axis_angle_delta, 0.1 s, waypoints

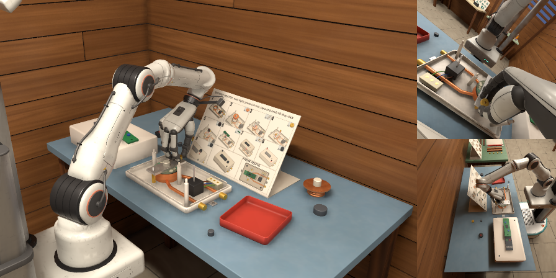R 557 173 75, 0 1 -100, -100 -4 0, 18, tips 22 46 177, 34 85 178, 9 87 178, -14 57 93, -31 56 84. Base. Camera -384 -929 787, 64 65 -41, 72 -70 2

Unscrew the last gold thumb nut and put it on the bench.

position: -0.1 0.1 -0.1; rotation: -0.01 -0.01 1.00 49.9; gripper: 0.1; thumb: 0.1 1.7 -0.5; index: -0.1 -0.8 -0.3; middle: 0.0 -0.9 -0.3; ring: 0.0 0.1 -0.7; little: 0.1 0.1 -0.6
base: 0.0 0.1 0.0
